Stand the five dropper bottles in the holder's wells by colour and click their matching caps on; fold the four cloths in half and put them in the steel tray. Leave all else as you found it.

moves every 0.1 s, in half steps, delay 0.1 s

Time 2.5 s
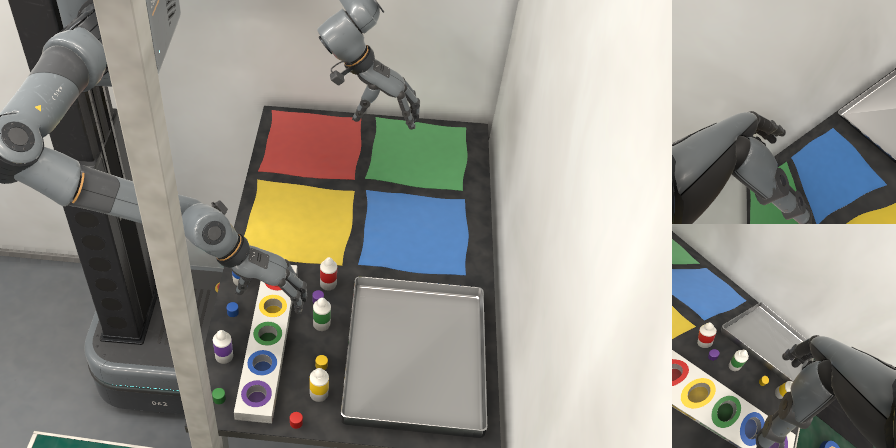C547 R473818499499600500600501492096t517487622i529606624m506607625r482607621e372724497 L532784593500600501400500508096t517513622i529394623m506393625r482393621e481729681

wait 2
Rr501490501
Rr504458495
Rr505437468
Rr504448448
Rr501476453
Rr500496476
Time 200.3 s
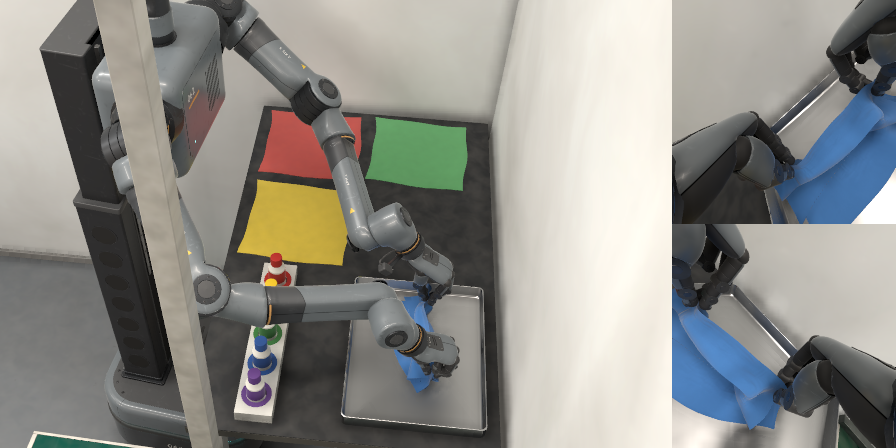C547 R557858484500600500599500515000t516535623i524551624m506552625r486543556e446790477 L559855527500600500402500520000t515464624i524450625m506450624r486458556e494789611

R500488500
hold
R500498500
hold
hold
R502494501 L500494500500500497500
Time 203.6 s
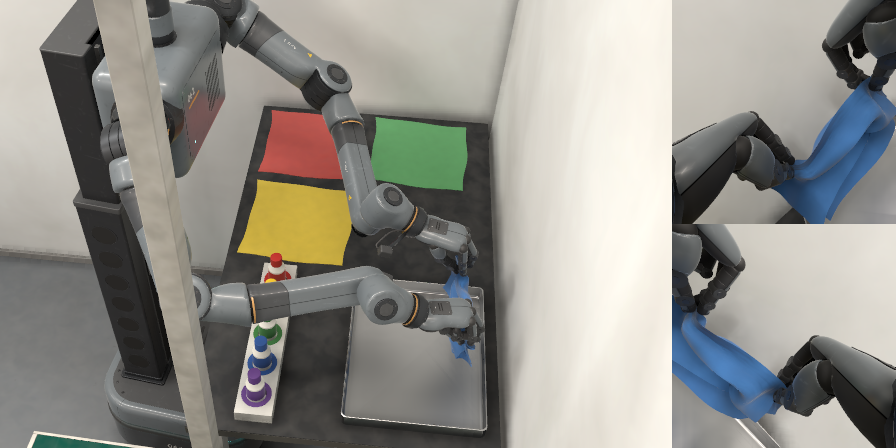C547 R569829483542591495590459512000t516535624i524551624m506552625r486543556e438794476 L572828526542591495412542523000t515464624i524450625m506450624r486458556e500784619

R491492518 L489484517
R488492524503500500500 L487478523498498499500
R484488533 L482472529
R480484538503498500500 L478468534499500502500
R478484541503498500500 L474464538499500502500e507496549
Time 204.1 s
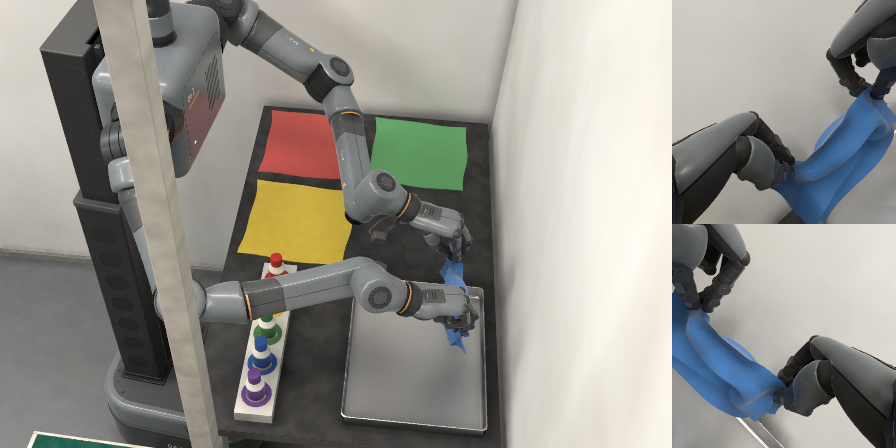C547 R566826490542590497590458512000t516535624i524551624m506552625r486543556e436796477 L569822532542590495412542522000t515464624i524450625m506450624r486458556e501785626

R477482545504498501500 L472460542497498500500e506494551
R477482548504498501500 L472458542
R477482548504498501500 L472460542499500502500
R478484547503498500500t505528488 L472460542499500502500
R477484545503498500500 L473460540
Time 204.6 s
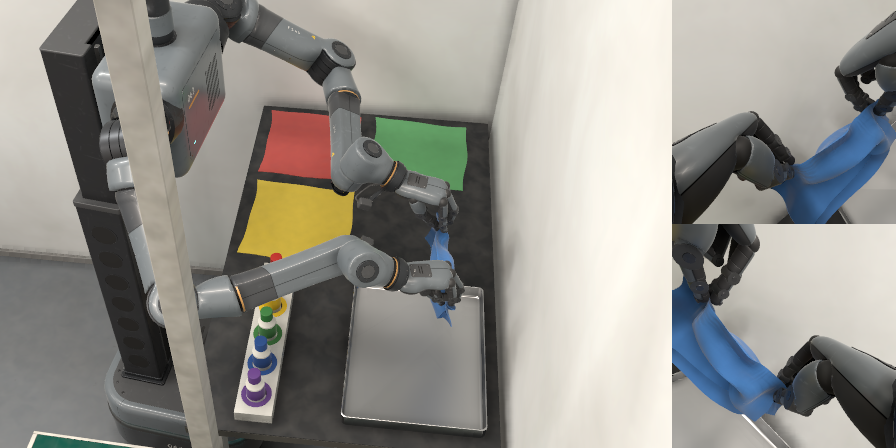C547 R560821502542591501590458512000t516535624i524551624m506552625r486543556e432799478 L561811543542591493412542521000t515464624i524450625m506450624r486458556e502784640

R479484542504498501500 L476464537497500500500
R483486538504498501500 L477468533
R484488533503498500500 L480472528e500490528
R486490527503498500500e494502501 L483476525500498500500
R490492523e498500499 L487480520
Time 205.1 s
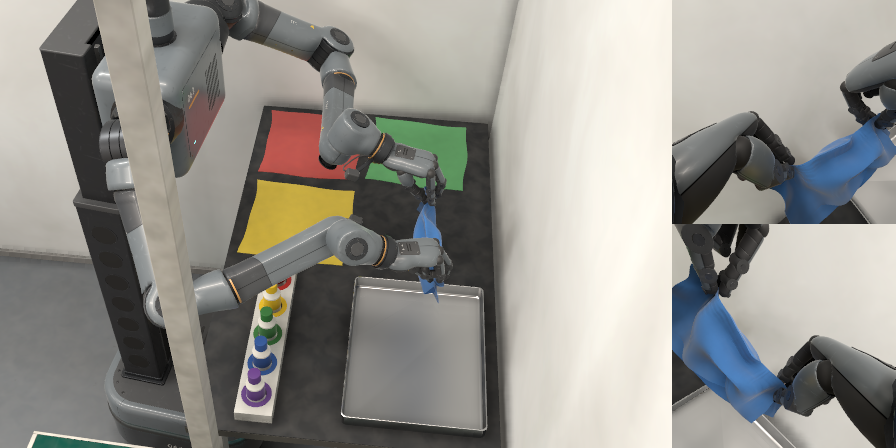C547 R555817514542591505590457512000t516535623i524551624m506552625r486543556e429802481 L554801553542590491412543520000t515464624i524450625m506450624r486458556e501782651

R491494518 L489484517
R492496514 L491488511
R495496509 L495492509
R499498504
hold
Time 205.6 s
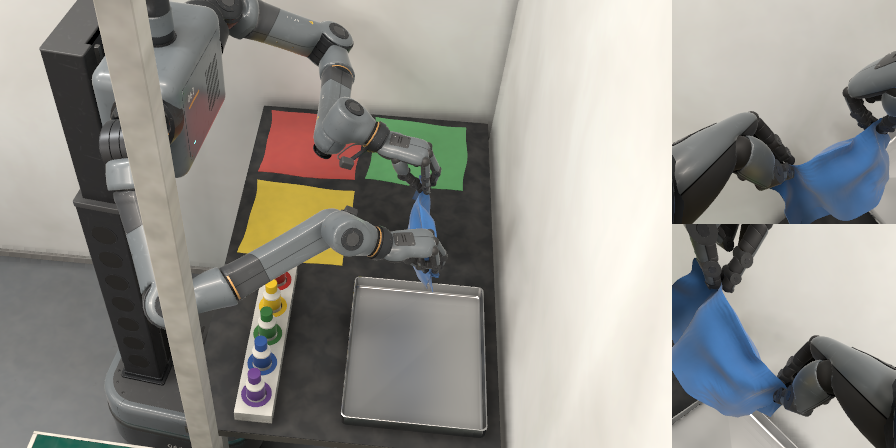C547 R553816517542591505590458512000t516535623i524551624m506552625r486543556e429802481 L552798556542590491412543519000t515464624i524450625m506450624r486458556e500782654

R500500500
hold
Ri499486494m500485492
Rt503520492i499493497m500491494r500499502
Rt502504498i501509501m500505498r500498506
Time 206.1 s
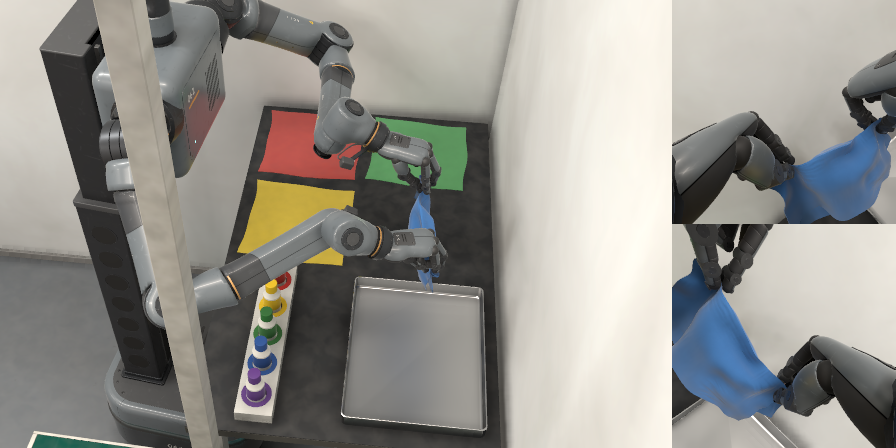C547 R553816517542591505590458512000t516535623i524551625m506552625r486543557e429802481 L552799556542591492412542519000t515464624i524450625m506450624r486458556e500782654

Rt501490500i502518500m500514499
Rt501487500i502516500m500515499r500499506
Rt500485501i501514499m500514500r500500506
Rt500493501i501506500m500507501r500500504
Rt500498500i500502500
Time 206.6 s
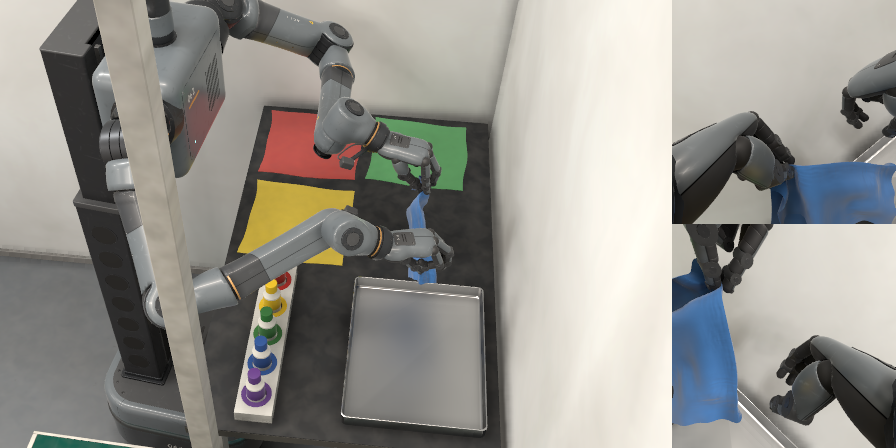C547 R553816517542591505590458512031t517523624i526571624m506570624r487541566e429802481 L552799556542591492412542519000t515464624i524450625m506450624r486458556e500782654

Rt500501500
Rm500499500
hold
hold
R497500495500498503500 L499498502499500502500
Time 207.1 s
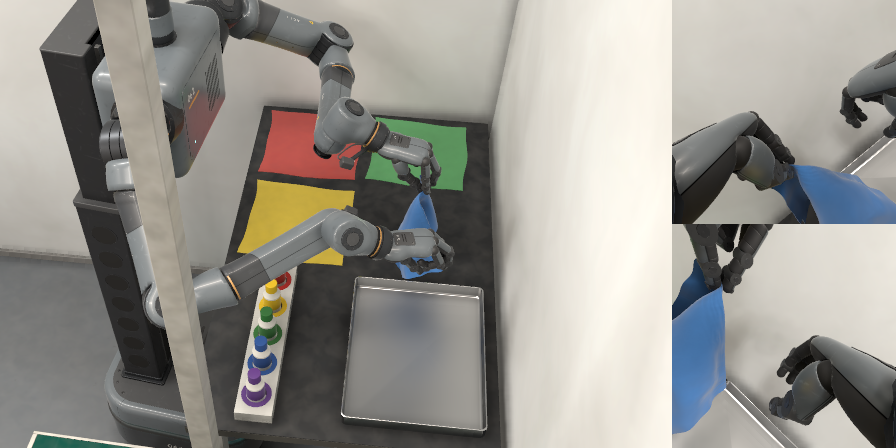C547 R553816517542591505590458512030t517523624i526570625m506570625r487541566e429802481 L552799556542591492412542519000t515464624i524450625m506450624r486458556e500782654

R490502490501494506500 L499498504
R484504482498492509500 L498498509
R480506474497490513500 L497496510
R477506468496486515500 L497496513
R473506466496484517500 L498496516
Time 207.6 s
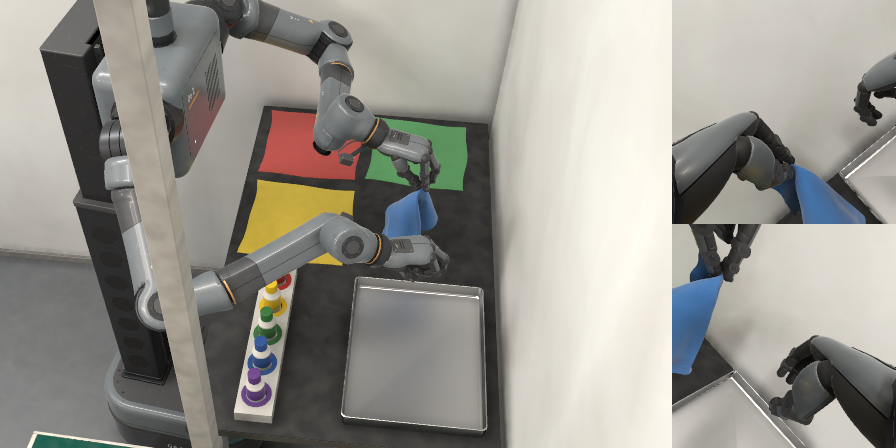C547 R549817512534594507592465519030t517524624i526570625m506570625r487541566e428797475 L552798558541591491411542519000t515464624i524450625m506450624r486458556e500782656

R475506467496484517500 L498496516
R480506471496486515500 L499496514
R483506476497490513500 L500498513
R485504480497492510500 L498498509
R488502486498494509500 L499498504
